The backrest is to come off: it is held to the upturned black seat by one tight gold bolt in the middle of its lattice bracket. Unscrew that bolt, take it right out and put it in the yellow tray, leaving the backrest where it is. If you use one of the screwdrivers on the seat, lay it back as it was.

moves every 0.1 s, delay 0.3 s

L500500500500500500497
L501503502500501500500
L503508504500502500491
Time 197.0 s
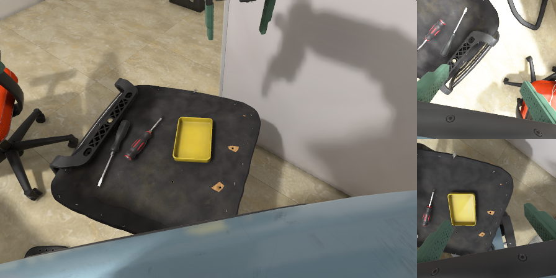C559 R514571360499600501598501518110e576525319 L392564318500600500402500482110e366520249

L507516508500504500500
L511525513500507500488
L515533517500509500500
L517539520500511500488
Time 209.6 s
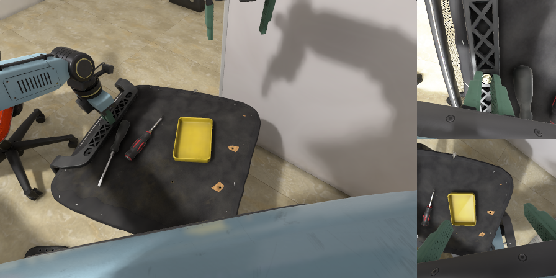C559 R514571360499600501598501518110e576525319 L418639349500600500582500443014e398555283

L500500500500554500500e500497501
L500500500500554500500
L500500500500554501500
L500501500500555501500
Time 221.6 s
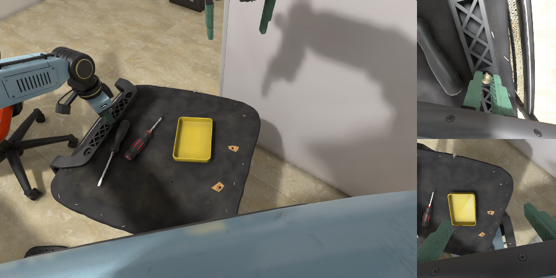C559 R514571360499600501598501518110e576525319 L418639349500600501422500562014e398553284

L500500499500446500500
L500500499500446499500
L500500499500445499500
L500500499500445499500e500500500
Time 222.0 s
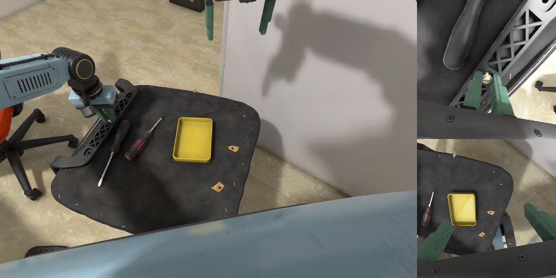C559 R514571360499600501598500518110e577525319 L418639349500600500401500483014e398554284

L501500499501446499500
L501500499501446499500
L501500499500446499500
L501500500500446499500e500499500
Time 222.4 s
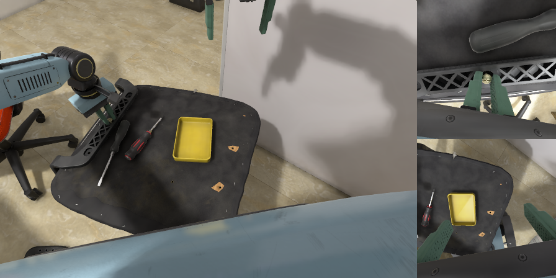C559 R514571360499600501598501518110e576525319 L418639349500600500446500416014e398554284

L501500500501445500500
L501500500501445500500
L501500500501450499500
L501500500501469499500e499498500
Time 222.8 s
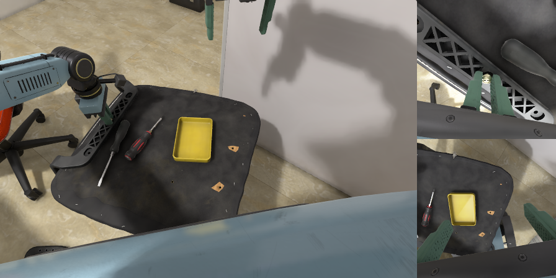C559 R514571360499600501598500518110e576525319 L418639349500600500526500403014e398554284

L501500500500489500500
hold
hold
L500500500500524500510
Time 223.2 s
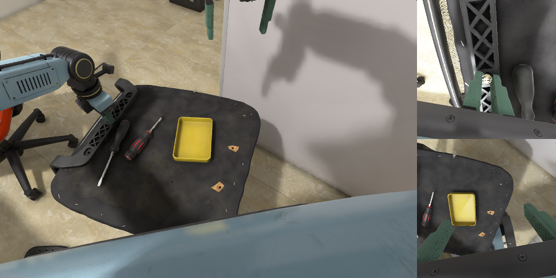C559 R514571360499600501598501518110e577525319 L418639349500600500581500442014e398555283

L500500500500547500509
L500500500500554501500
L500500500500554501500e500498501
L500500500499555500500
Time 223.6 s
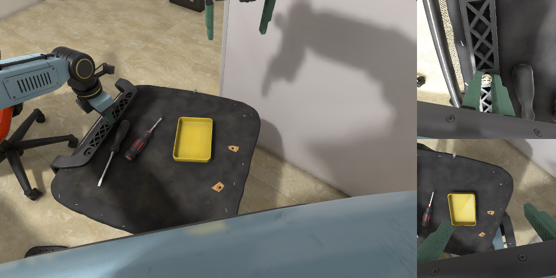C559 R514571360499600501598501518110e577525319 L418639349500600500573500432023e398554284

L500500501499555500500
L500500500500554501500e500498501
L500500500500554501500
L499500500500554500500
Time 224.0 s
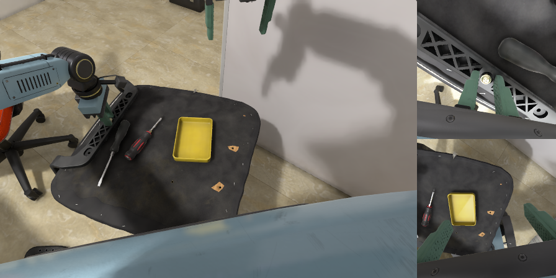C559 R514571360499600501598501518110e576525319 L418639349500600500499500400023e398554284

L499501500499554500500e501498501
L500500500500555501500
L501499501500555501500
L500500499499554500500
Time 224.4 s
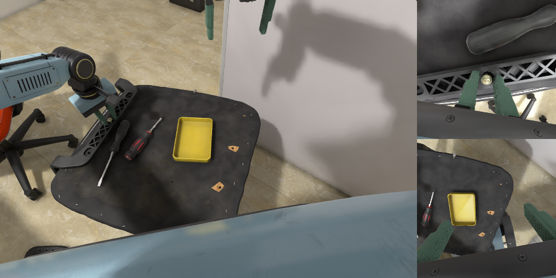C559 R514571360499600501598501518110e576525319 L418639349500600500425500433023e398554284

L500500500499554500500e501498501
L499500500500554501500
L500500500500555501500
L500501499499555501500
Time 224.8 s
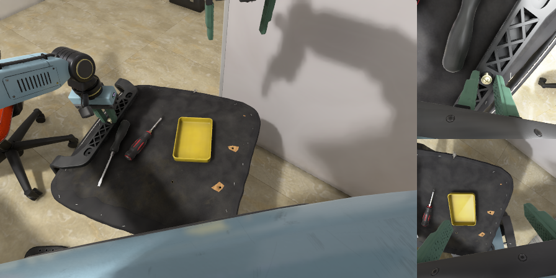C559 R514571360499600501598501518110e577525319 L418639349500600500401500511023e398554284

L500500500499554500500e501498501
L500500501500554500500
L500500501500554501500
L500501499500555501500
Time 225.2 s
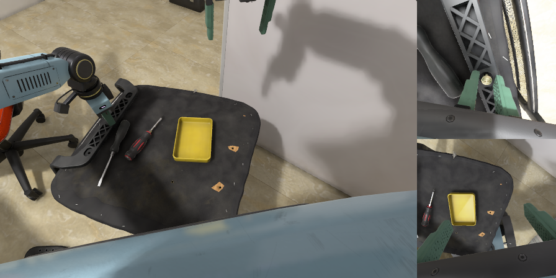C559 R514571360499600501598500518110e577525319 L418639349500600500442500581023e398554284

L500500500500555500500e500498501
L499500500499554500500
L500500500500554501500
L500501500500554501500
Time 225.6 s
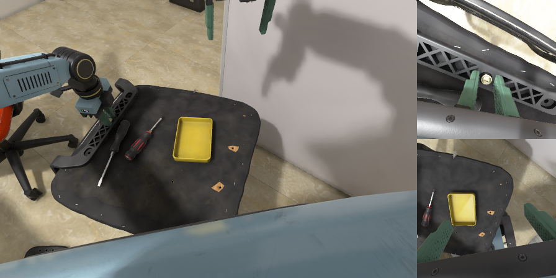C559 R514571360499600501598501518110e576525319 L418639349500600500521500598023e398554284

L500500500500554500500e500498502
L500500500499555500500
L500499500500551501500
L500500500500531500500
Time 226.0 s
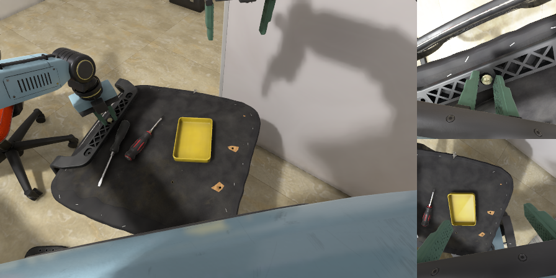C559 R514571360499600501598500518110e577525319 L418639349500600500586500551023e398554284

L500500500500511500500
hold
L500500500500499500477
L499500500500499500500
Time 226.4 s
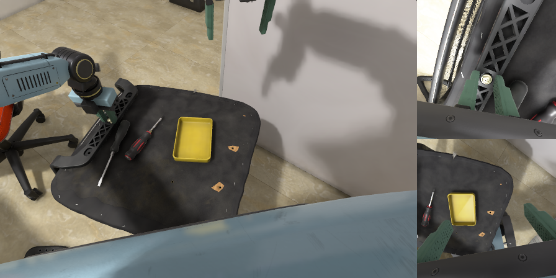C559 R514571360499600501598501518110e577525319 L418639349500600500599500484023e398553284

hold
hold
L500500500500496500500
L500500500500477500500
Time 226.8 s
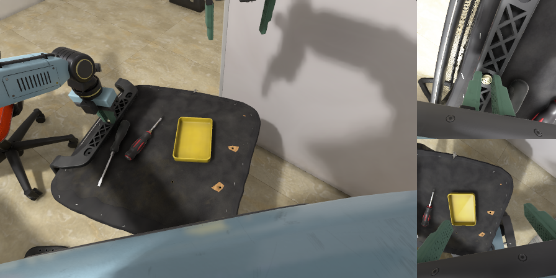C559 R514571360499600501598501518110e576525319 L418639349500600500599500483015e398553284

L500500500500457500500e501498501
L500500500500447499500
L500500500501446499500
L499500500501446500500e499499500
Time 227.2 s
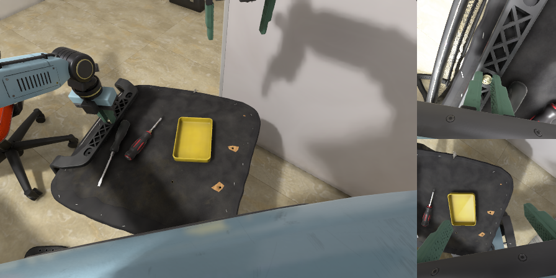C559 R514571360499600501598501518110e576525319 L418639349500600500600500498014e398553284

L499500500500446500500
L499500500500445499500
L499500500501445499500
L499500500501446500500e499498500
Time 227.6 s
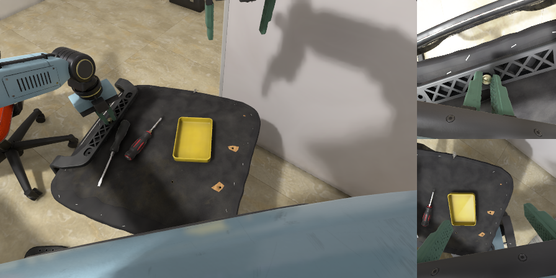C559 R514571360499600501598501518110e576525319 L418639349500600500570500572014e398553284

L499500500501446500500
L499500500501445500500
L499500500500445500500
L499500499500446499500e500499501
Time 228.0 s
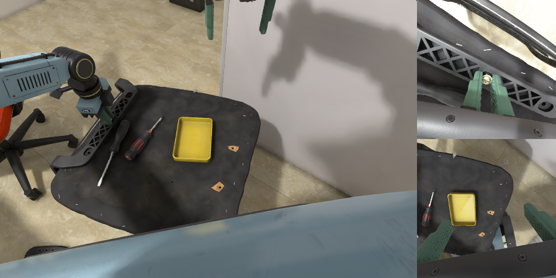C559 R514571360499600501598501518110e576525319 L418639349500600500494500600014e398553284

L499500499501446500500
L499500499500445500500
L500500499500445500500
L500500499500446500500e500499500
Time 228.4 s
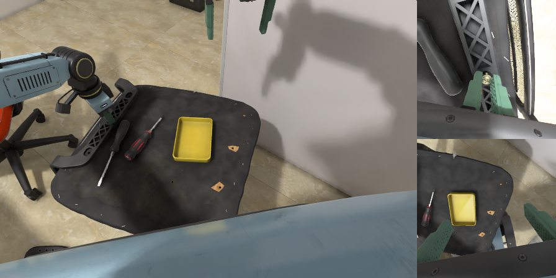C559 R514571360499600501598501518110e576525319 L418639349500600500422500562014e398553284

L500500499500446499500
L500500499500446499500
L500500499500446500500e500499500
L500500499501445500500
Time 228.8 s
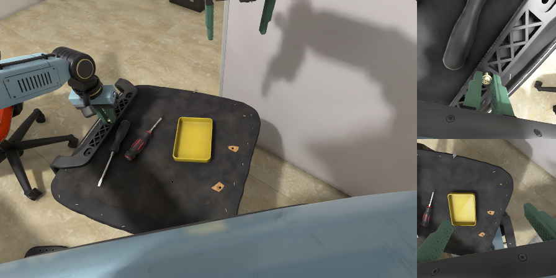C559 R514571360499600501598501518110e577525319 L418639349500600500401500484014e398554284

L500500499501445499500
L500500499500446499500
L500500500500446499500e500499500
L501500500501446500500
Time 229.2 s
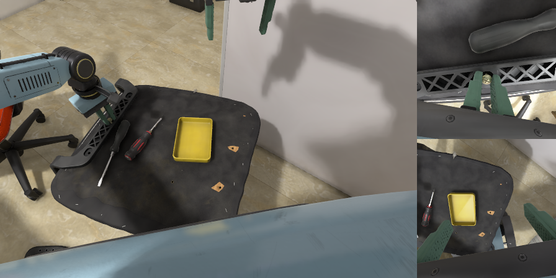C559 R514571360499600501598501518110e576525319 L418639349499600500446500416014e398554284

L500500500501446500500
L500500500501445499500
L500500500501449499500e499499500
L500500500501469500500
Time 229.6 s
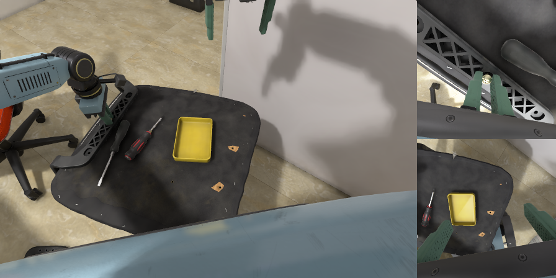C559 R514571360499600501598501518110e576525319 L418639349500600500526500403014e398554284

hold
L500500500500498500500
hold
L500500500500504500510
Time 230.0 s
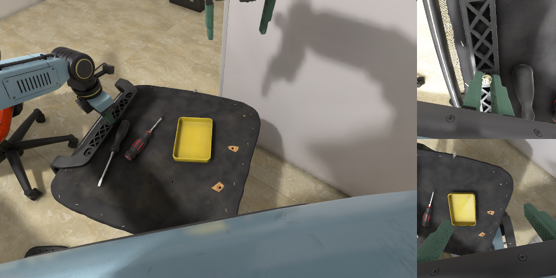C559 R514571360499600501598501518110e576525319 L418639349500600500581500442014e398554283

L500500500500524500509
L500500500500544501500
L500500500500553501500
L500500500500554501500e500497502
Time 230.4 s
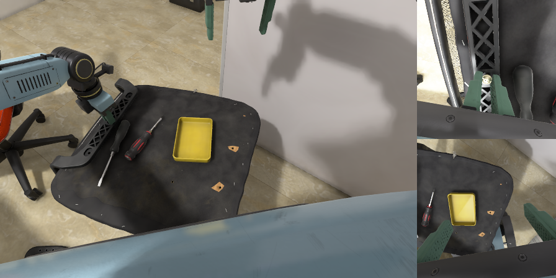C559 R514571360499600501598501518110e576525319 L418639349500600500581500441017e398555283

L500500500499554501500
L501500500499554500500
L500500500500555500500
L499500500500555500500e500498501
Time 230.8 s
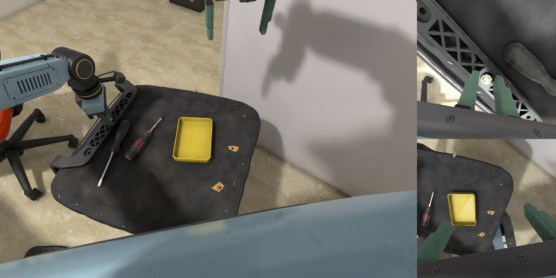C559 R514571360499600501598500518110e577525319 L418639349500600500520500402023e398554284

L500500500499554500500
L500500501500554501500
L500501500500554501500
L500500500500554501500e500497502
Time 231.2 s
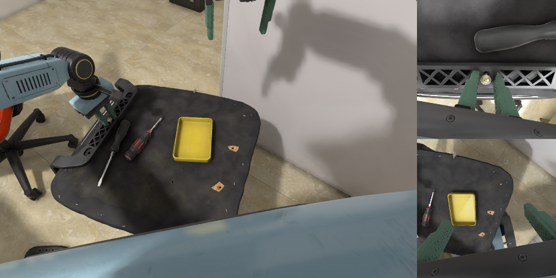C559 R514571360499600501598501518110e577525319 L418639349500600500440500420023e398554284

L500500500499555500500
L500499500499555500500
L500500499500554501500
L500500500500554501500e500498501
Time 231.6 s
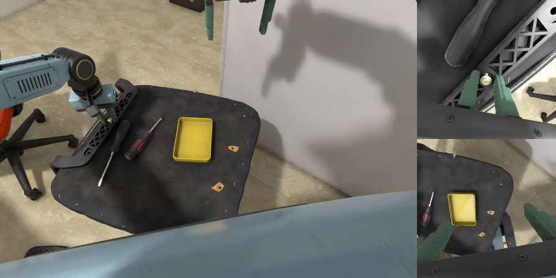C559 R514571360499600501598500518110e577525319 L418639349500600500401500490023e398554284

L500500500499554501500
L500500500499555500500
L500501500500555500500e500499500
L500500500500554500500
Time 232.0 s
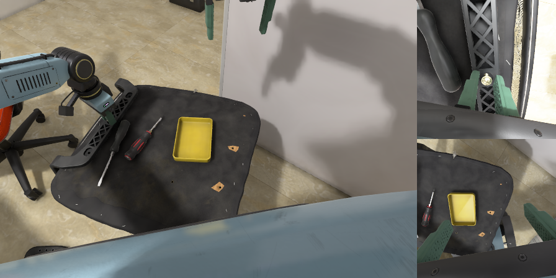C559 R514571360499600501598501518110e577525319 L418639349500600500426500567023e398553284

L500499500500554501500
L499501500500554501500
L500501500500554501500e501498502
L500500500500555500500
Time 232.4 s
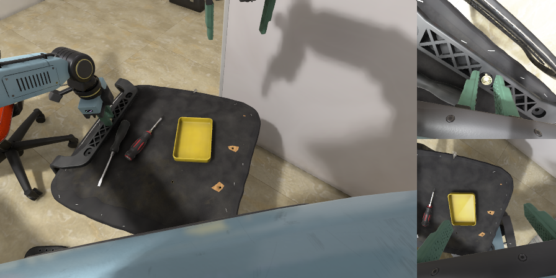C559 R514571360499600501598501518110e576525319 L418639349500600500500500600023e398553284

L500499500499555500500
L499500500499554501500
L501500500500554501500e500498501
L500500500500551500500
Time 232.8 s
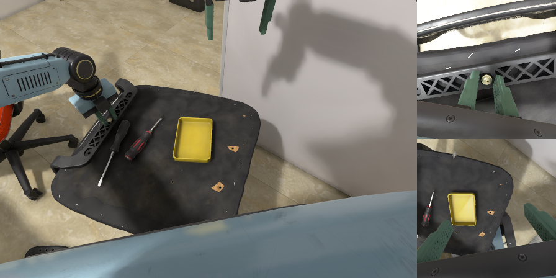C559 R514571360499600501598501518110e576525319 L418639349500600500574500567023e398553284

L499500500500532500500
hold
hold
L500500500500500500477
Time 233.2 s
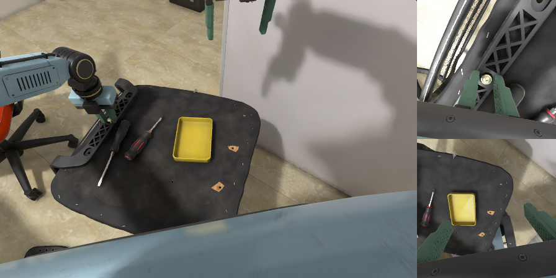C559 R514571360499600501598501518110e576525319 L418639349500600500600500492023e398553284

hold
hold
hold
L500500501500496500500
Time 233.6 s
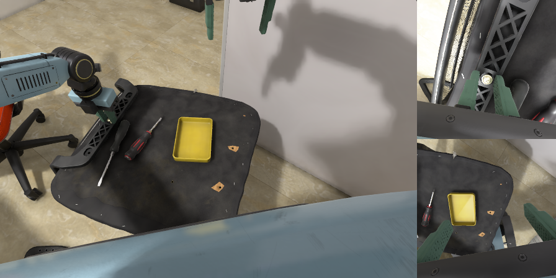C559 R514571360499600501598501518110e576525319 L418639349500600500598500482019e398553284

L500500501500476500500
L500500501501456500500e500498500
L500500501501447500500
L499499501500445499500
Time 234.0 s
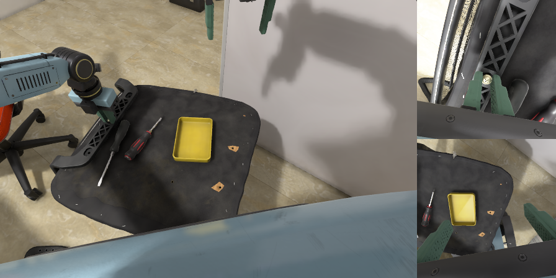C559 R514571360499600501598501518110e576525319 L418639349500600500599500485014e398553284

L499499500501445499500e498499500
L499499500501445500500
L499499500500446500500
L499499500500446499500
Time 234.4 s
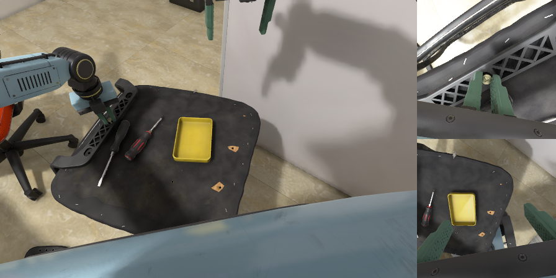C559 R514571360499600501598501518110e576525319 L418639349500600500583500556014e398553284

L499499500501445500500e499498500
L499499500501445500500
L499498500500445500500
L499498499500445499500e499499500
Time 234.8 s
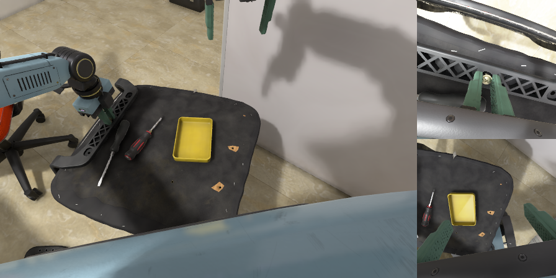C559 R514571360499600501598501518110e576525319 L418639349500600500515500599014e398553284

L499498499501446500500
L499498499500446500500
L499498499500446500500
L499498499500446500500e499498500
